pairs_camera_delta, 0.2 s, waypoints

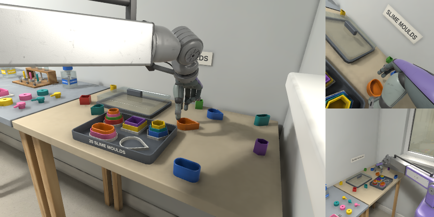R 58 6 615, -4 93 37, 29 -34 89, 63, tips 15 9 122, 24 87 123, 7 87 123, -9 31 78, -18 32 70. Base. Camera 293, 3 -93 -37

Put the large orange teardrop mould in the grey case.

position x=+15 y=+12 z=+11 rotation rx=+0.2 ry=-0.3 rz=-0.1 grip=+1 thumb thumb_x=+0 thumb_y=+0 thumb_z=+0 index index_x=+0 index_y=+0 index_z=+0 middle middle_x=+0 middle_y=+0 middle_z=+0 ring ring_x=+0 ring_y=+0 ring_z=-1 little little_x=+0 little_y=+0 little_z=+0 | base forward=+0 left=+0 turn_left=+0.0
